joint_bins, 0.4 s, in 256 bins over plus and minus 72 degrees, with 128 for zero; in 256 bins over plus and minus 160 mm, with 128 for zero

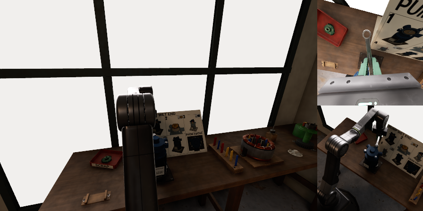R joints -6 35 51 0 94 -20, 631 -7 976, -1 0 -100, 43 -90 -1, 13. Torso joints 264. Base. Camera -75 -8 1350, 95 -9 -30, -10 -100 0

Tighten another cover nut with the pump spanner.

131 130 125 127 129 154 0 128 128 128 128
